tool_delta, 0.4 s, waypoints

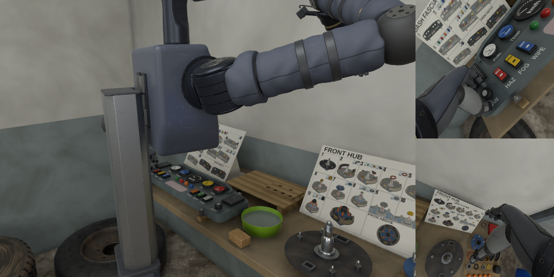R 387 54 861, 0 100 0, 91 0 41, 96, tips 15 -12 123, 21 106 124, 4 106 125, -13 107 122, -28 104 102. L -330 567 1492, -1 100 3, -91 0 -41, 22, tips 15 -22 124, 16 -72 125, 6 -45 62, -10 -43 56, -22 -42 51. Base. Camera 1492, -1 27 96, 100 3 0

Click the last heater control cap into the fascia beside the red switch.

R500500500 L499500473500500500501t500500500i500499500m500501505r500501502l500501501 B500500500
